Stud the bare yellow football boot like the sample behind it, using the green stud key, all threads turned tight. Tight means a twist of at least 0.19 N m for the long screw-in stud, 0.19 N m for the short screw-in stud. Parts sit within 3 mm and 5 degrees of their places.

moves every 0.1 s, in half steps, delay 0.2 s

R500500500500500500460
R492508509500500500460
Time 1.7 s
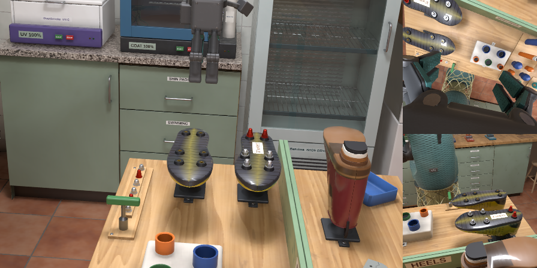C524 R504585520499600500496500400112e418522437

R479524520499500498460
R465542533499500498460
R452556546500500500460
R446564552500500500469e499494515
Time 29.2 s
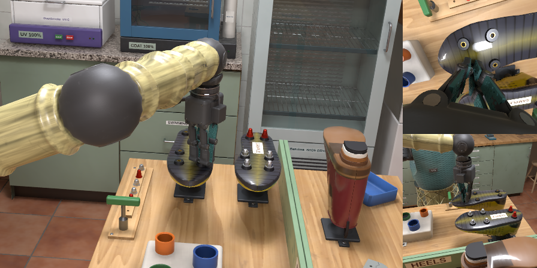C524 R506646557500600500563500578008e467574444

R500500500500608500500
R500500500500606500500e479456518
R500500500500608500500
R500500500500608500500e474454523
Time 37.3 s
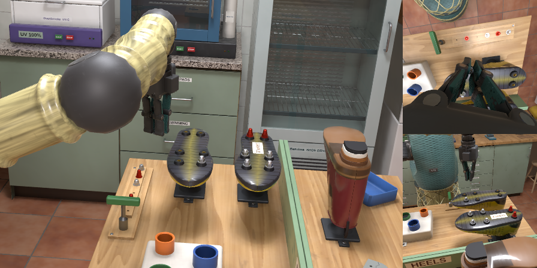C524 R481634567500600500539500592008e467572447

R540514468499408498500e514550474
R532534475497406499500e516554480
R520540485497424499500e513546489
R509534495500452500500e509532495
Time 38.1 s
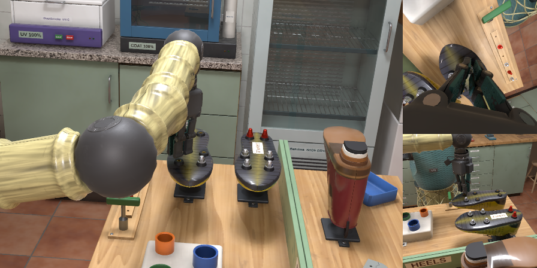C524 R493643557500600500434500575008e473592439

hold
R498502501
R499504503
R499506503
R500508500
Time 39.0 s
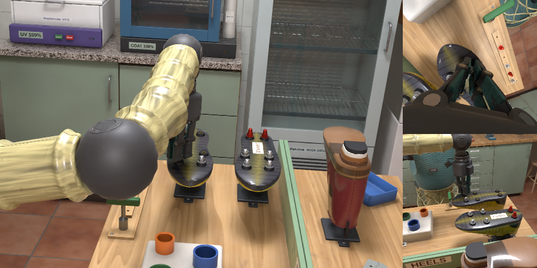C524 R493645557500600500434500575008e473592439

R500500500
hold
hold
hold
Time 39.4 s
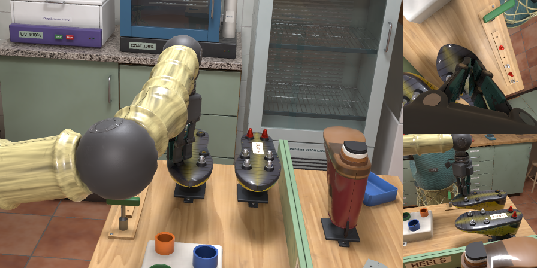C524 R493645557500600500434500575008e473592439

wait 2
R500500500500544500500e496486499
R501502502500588500500e492474501
R501502502500604500500
R501502502500604500500e488466502
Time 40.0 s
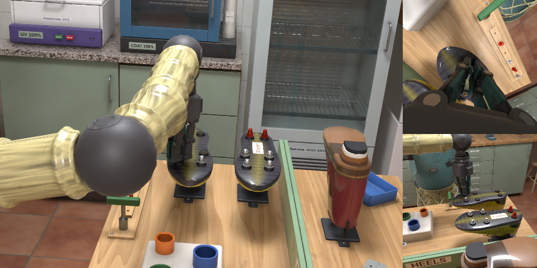C524 R493645557500600500452500588008e473591439

R500502500500602500500e490470501
R500502500500602500500e488466502
R500500500500604500500e487464504
R501500502500604500500
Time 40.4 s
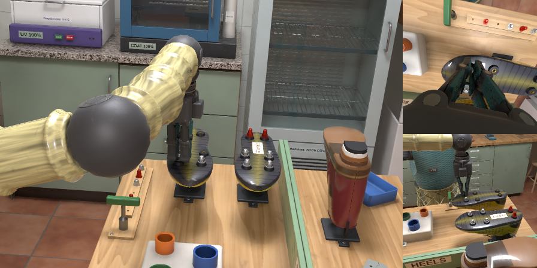C524 R493645557500600500529500596008e470584439

R501500502502604499500e484460508
R501500502500604500500
R501500502500604500500e482458510
R501500502500606500500
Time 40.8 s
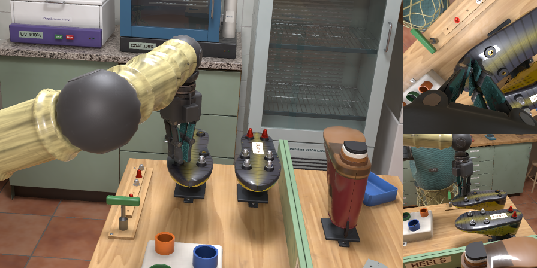C524 R493645557500600500589500546008e467575441

R503500501500608500500e477454514
R503500501500608500500
R503500501502608499500e474452517
R501500502500608500500e473452520
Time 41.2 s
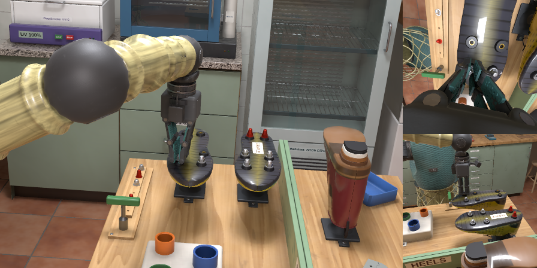C524 R493646557500600500594500467008e463565443

R503500501500608500500e470448525
R501498502500610500500e467446528
R503498501500614500500
R503498501500612500500e460442537
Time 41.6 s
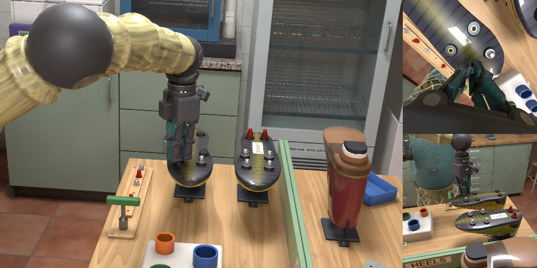C524 R493646557499600500539501408008e457555448

R501496502499614498500e458444539
R501496502499614498500
R501496502500614500500e450442551
R501494502500612500500e450448553
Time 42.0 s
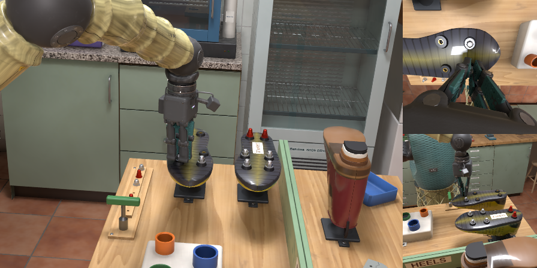C524 R493646557500600500455500411008e448543456

R503494501500612500500
R503494501499580498500e458462546
R503494501499532498500
hold
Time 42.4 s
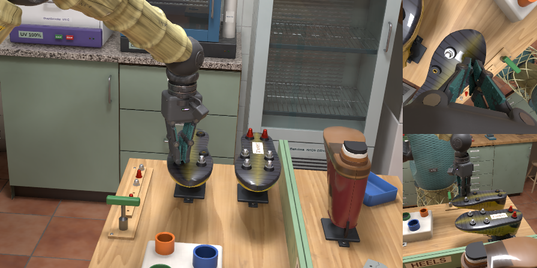C524 R494646557499600500404499473008e437531468

hold
R501496502499498498508
R498498501499490498500
R498500501499450498500
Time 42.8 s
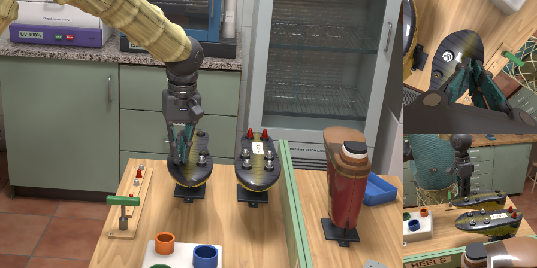C524 R494646557499600500402499481008e436529470

R498502501500408500500e544542449
R500502500500390500500e555556437
R502500499500388500500
R500498500500386500500e549556450
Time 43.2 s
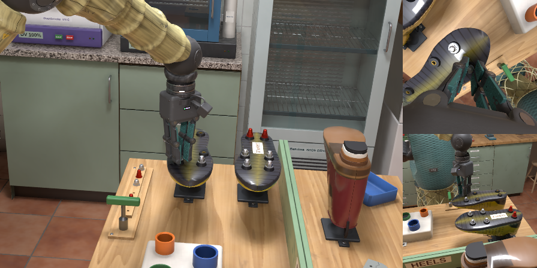C524 R493646557500600500422500438017e440533465

R501500502499386498500e547560452
R500502500499386498500e545560459
R500500500498386501500
R498500501498390501500e535554471
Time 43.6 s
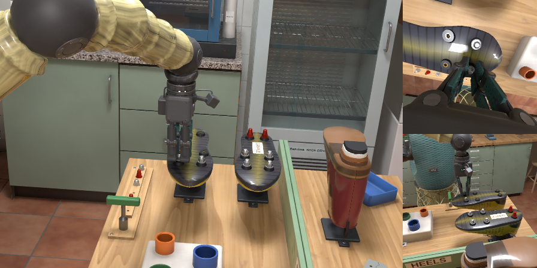C524 R494646557500600500497500400017e450546453

R498502501500392500500e533556472
R500502500500392500500e530554475
R500500500499390498500e529552480
R499500503499390498500e526550483
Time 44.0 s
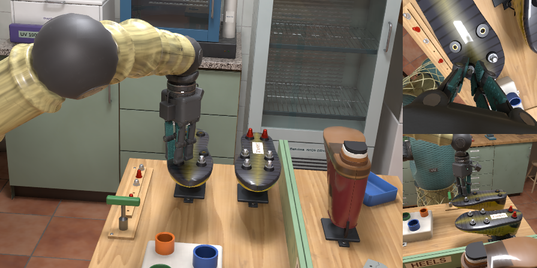C524 R493646557500600500573500432017e458558446

R500500500498392501500e525548485
R500500500498394501500e521546489
R500500500499394498500e520544489
R500500500499396498500
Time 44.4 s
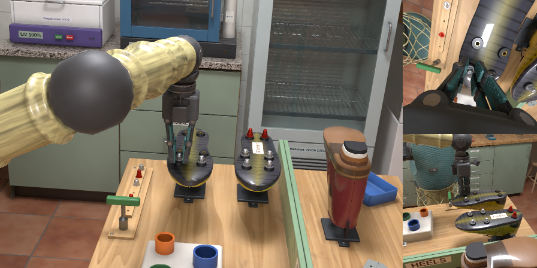C524 R493645557500600500600500508017e464569442

R500500500500396500500e517540494
R499500503498396501500e519546494
R501502502499398498500
R500502500500398500500e513536496
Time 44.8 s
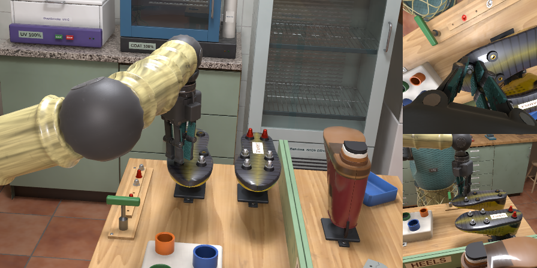C524 R493645557500600500564500577017e468578440

R498500501500396500500e513538496
R500500500499396498500e512536498
R500500500497398499500e512536498
R498500501498398501490
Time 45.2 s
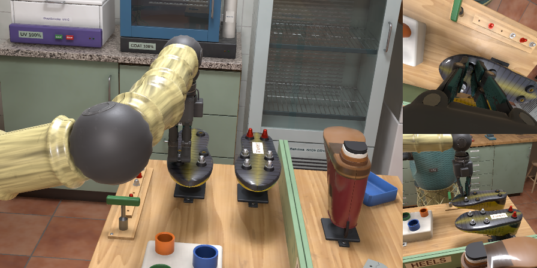C524 R493645558500600501490499599017e471586439

R500502500500428500500e506522500
R500500500500470500500
hold
hold
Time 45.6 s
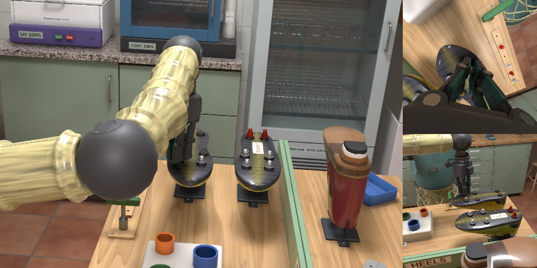C524 R493645557500600500434500576009e473593439

R500500500500532500497
R500500500500574500500e494478500
R501500502500598500500
R501500502502604499500e490468501
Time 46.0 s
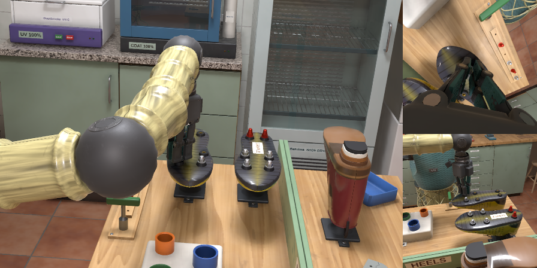C524 R493646557500600500448500585009e473592439

R500500500500604500500
R500500500500604500500e489466504
R500500500500604500500
R501500502500604500500e485462505
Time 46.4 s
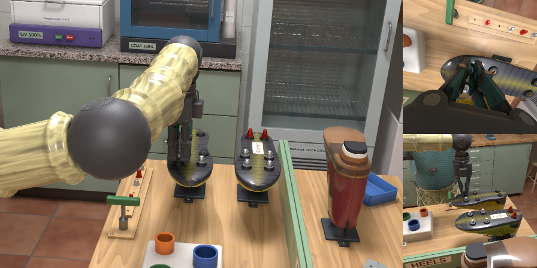C524 R493646557500600500523500597008e471585439

R501500502500604500500
R501500502500604500500e484460508
R500500500500604500500
R500500500500604500500e482460510
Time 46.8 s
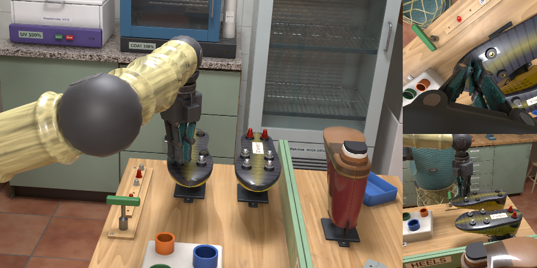C524 R493646557500600500586500551008e468576441

R501500502500608500500
R501500502500608500500e477452514
R501498502500608500500
R500498500500608500500e472452518
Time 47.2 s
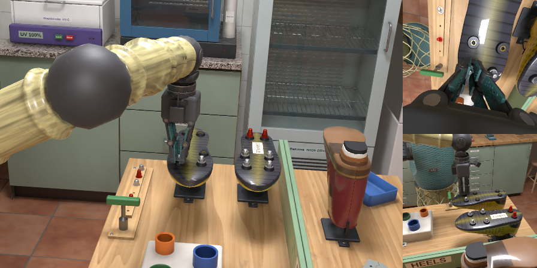C524 R493646557500600500596500473008e463567443

R500498500500608500500
R500500500500610500500e468448525
R501498502500612500500e467446528
R501498502500614500500e463444534
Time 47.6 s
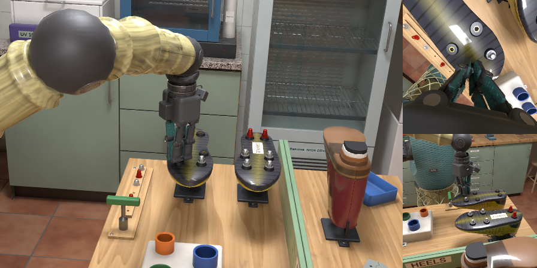C524 R493646557499600500545500411008e457556447

R499500503500614500500
R499500503500614500500e456442544
R499500503500612500500e457446546
R498500501500614500500e450446553
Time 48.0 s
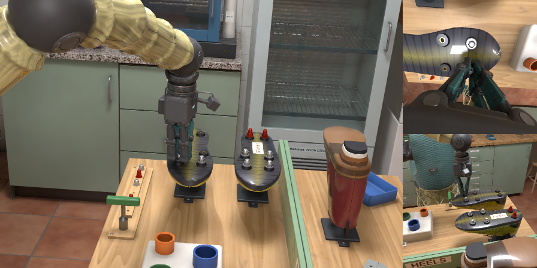C524 R493646557500600500461500408008e449544454

R498500501500614500500e448446560
R498500501500592500500
R498498501498548501500
Re494498508
